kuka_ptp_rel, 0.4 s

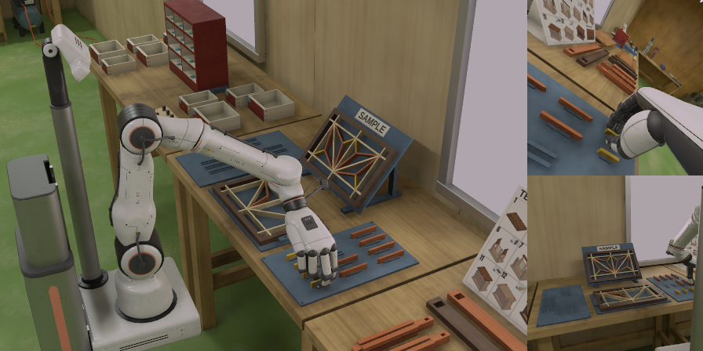R joints 5 0 124 -70 70 88, 498 -193 24, 0 -10 -99, 10 -99 10, 11, tips 21 50 177, 34 83 178, 9 83 178, -14 57 94, -30 56 85. Torso joints 329. Base. Camera -160 -1535 1233, 30 80 -51, 93 -36 -2

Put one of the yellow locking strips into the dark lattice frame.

PTP_REL {A1 0.21, A2 0.02, A3 -0.09, A4 0.02, A5 -0.11, A6 -0.15}
GRIP(0.0)
SET_thumb({thumb_x 0.0, thumb_y 7.5, thumb_z 0.0})
SET_index({index_x 0.1, index_y -8.5, index_z 0.2})
SET_middle({middle_x 0.1, middle_y -5.6, middle_z -0.1})
